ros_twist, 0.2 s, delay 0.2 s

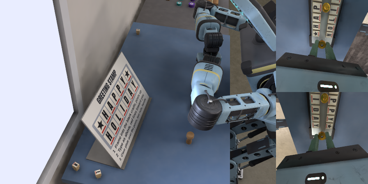R 329 -56 63, 0 0 -100, 96 27 0, 23. L 331 129 62, -1 0 -100, -99 14 1, 23. Base. Camera 441 1144 1033, 14 -71 -69, -98 -21 2

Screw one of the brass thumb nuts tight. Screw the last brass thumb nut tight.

right_twist: {linear: {x: 0.003, y: 0.002, z: 0.001}, angular: {x: -0.01, y: 0.00, z: -2.21}}
right_gripper: {position: 0.013}
left_twist: {linear: {x: -0.002, y: 0.001, z: 0.000}, angular: {x: 0.00, y: -0.01, z: -2.17}}
left_gripper: {position: 0.013}
cmd_vel: {linear: {x: 0.000, y: 0.000}, angular: {z: 0.00}}
